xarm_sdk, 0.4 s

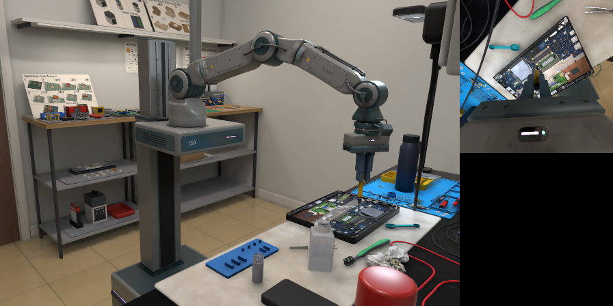R 753 66 136, 2 1 -100, -53 -85 -1, 10. Base. Camera 1150 -848 409, -69 69 -23, 70 71 2
arm.set_servo_cartesian([752.9, 65.7, 135.6, -179.2, -0.7, -31.9])
arm.set_gripper_position(80)
base.move(0.0, 0.0, 0.0)

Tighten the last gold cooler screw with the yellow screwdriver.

arm.set_servo_cartesian([752.3, 65.1, 130.0, -179.2, -0.7, -32.0])
arm.set_gripper_position(0)
